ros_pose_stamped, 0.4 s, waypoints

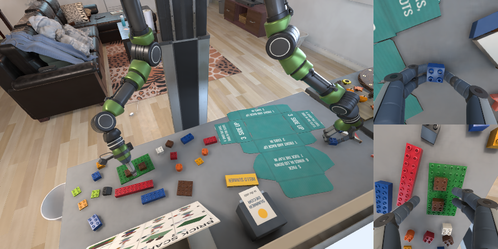R 356 -350 69, -1 -1 -100, -89 -45 2, 63, tips 0 -40 145, 12 39 147, -12 39 147. L 418 605 20, 0 0 -100, 41 91 0, 26, tips 0 21 144, 12 -22 146, -12 -22 146. Base. Camera 797 -149 735, -68 9 -73, 20 98 -6
right_pose: {position: {x: 0.3560, y: -0.3505, z: 0.0685}, orientation: {x: 0.852, y: -0.523, z: -0.004, w: 0.007}}
right_gripper: {position: 0.0626}
right_thumb: {thumb_x: 0.0000, thumb_y: -0.0404, thumb_z: 0.1452}
right_index: {index_x: 0.0115, index_y: 0.0393, index_z: 0.1466}
right_middle: {middle_x: -0.0115, middle_y: 0.0394, middle_z: 0.1466}
left_pose: {position: {x: 0.4178, y: 0.6049, z: 0.0195}, orientation: {x: -0.212, y: -0.977, z: 0.001, w: 0.001}}
left_gripper: {position: 0.0257}
left_thumb: {thumb_x: 0.0000, thumb_y: 0.0208, thumb_z: 0.1437}
left_index: {index_x: 0.0115, index_y: -0.0220, index_z: 0.1457}
left_middle: {middle_x: -0.0115, middle_y: -0.0219, middle_z: 0.1457}
base: {forward: 0.0000, left: 0.0000, turn_left: 0.000}

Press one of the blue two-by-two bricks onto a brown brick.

right_pose: {position: {x: 0.3631, y: -0.3162, z: 0.0985}, orientation: {x: 0.925, y: -0.380, z: -0.004, w: 0.004}}
right_gripper: {position: 0.0634}
right_thumb: {thumb_x: 0.0000, thumb_y: -0.0406, thumb_z: 0.1449}
right_index: {index_x: 0.0115, index_y: 0.0395, index_z: 0.1467}
right_middle: {middle_x: -0.0115, middle_y: 0.0396, middle_z: 0.1467}
left_pose: {position: {x: 0.4178, y: 0.6049, z: 0.0235}, orientation: {x: -0.212, y: -0.977, z: 0.001, w: 0.001}}
left_gripper: {position: 0.0107}
left_thumb: {thumb_x: 0.0000, thumb_y: 0.0007, thumb_z: 0.1357}
left_index: {index_x: 0.0115, index_y: -0.0035, index_z: 0.1398}
left_middle: {middle_x: -0.0115, middle_y: -0.0035, middle_z: 0.1398}
base: {forward: 0.0000, left: 0.0001, turn_left: 0.000}
